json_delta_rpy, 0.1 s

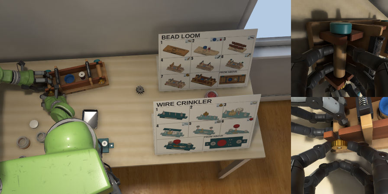R 503 -125 37, 69 16 -71, -16 -92 -37, 21, tips 19 -18 147, 18 19 147, -18 6 142, -18 -8 142. L 575 -138 46, -13 -71 -70, -13 -68 72, 15, tips 19 16 145, 18 -15 145, -18 -15 145, -18 16 145. Base. Camera -195 -292 1469, 34 -15 -93, -40 -91 0

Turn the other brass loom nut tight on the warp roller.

{"right": {"position": {"x": 0.1, "y": 0.0, "z": 0.5}, "rotation": {"roll": 2.0, "pitch": -0.4, "yaw": 0.0}, "thumb": {"thumb_x": 0.0, "thumb_y": -3.7, "thumb_z": 1.2}, "index": {"index_x": 0.0, "index_y": 5.3, "index_z": 1.5}, "middle": {"middle_x": 0.0, "middle_y": 1.9, "middle_z": 0.7}, "ring": {"ring_x": 0.0, "ring_y": -1.6, "ring_z": 0.7}}, "left": {"position": {"x": 0.4, "y": 0.2, "z": 0.0}, "rotation": {"roll": -0.7, "pitch": 0.1, "yaw": 0.0}, "grip": 0.01}}
